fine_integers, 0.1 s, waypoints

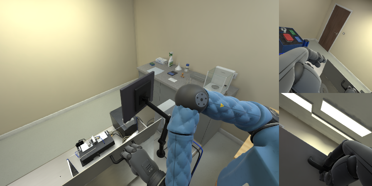R 535 -125 1449, 69 -50 -52, 37 -37 85, 0, tips 16 41 123, 24 50 123, 6 47 123, -12 46 119. L 408 100 1641, 23 -84 -49, -96 -29 6, 96, tips 17 13 122, 29 -106 124, 6 -107 125, -18 -107 121. Camera 418 115 1932, 14 -80 -59, -99 -13 -5
53464,-12473,144916,19782,9108,6030,0,1598,4097,12275,2376,4968,12261,560,4681,12269,-1248,4564,11902,40806,10044,164091,18417,-13147,10267,9600,1684,1261,12196,2905,-10594,12350,560,-10686,12460,-1799,-10704,12098

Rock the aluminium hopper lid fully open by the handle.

52915,-12126,145379,19890,9144,6012,0,1898,5995,11475,2276,4171,11863,560,4278,12069,-1201,4559,11865,40605,10096,164144,18404,-13158,10294,9600,1683,1261,12197,2905,-10594,12350,560,-10686,12460,-1800,-10704,12098
